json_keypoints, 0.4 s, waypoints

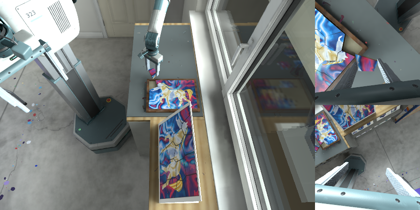R 459 -251 561, 0 0 -100, 0 -100 0, 128. L 417 326 68, 0 0 -100, -100 8 0, 68. Base. Camera 905 -302 1004, -29 40 -87, 81 58 0
{"right": {"points": [459.2, -250.7, 680.7, 458.9, -176.9, 560.7, 458.8, -324.9, 560.8]}, "left": {"points": [417.3, 326.6, 188.1, 372.8, 329.4, 68.3, 460.7, 322.8, 67.9]}, "base": [0.0, 0.0, 0.000]}

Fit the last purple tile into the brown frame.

{"right": {"points": [458.3, -251.9, 680.8, 458.2, -177.9, 560.8, 458.1, -325.9, 560.8]}, "left": {"points": [458.3, 262.8, 174.3, 423.4, 280.0, 54.3, 493.1, 244.6, 54.4]}}
